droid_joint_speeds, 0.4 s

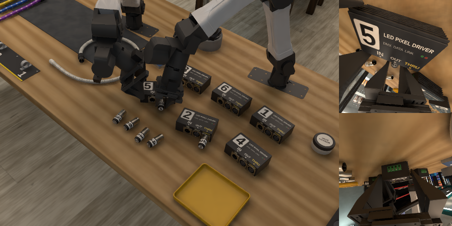R joints 26 33 87 64 45 -96, 374 -44 33, -36 62 -70, -86 -50 0, 75. L joints 39 21 104 35 104 69, 387 38 21, 41 -2 -91, -49 84 -24, 28. Camera 1042 437 794, -60 -34 -73, -53 85 4

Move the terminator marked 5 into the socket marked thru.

[0.00, 0.00, 0.01, 0.00, -0.01, 0.01, 0.27, 0.00, 0.00, 0.00, 0.00, 0.00, -0.01, 0.90]
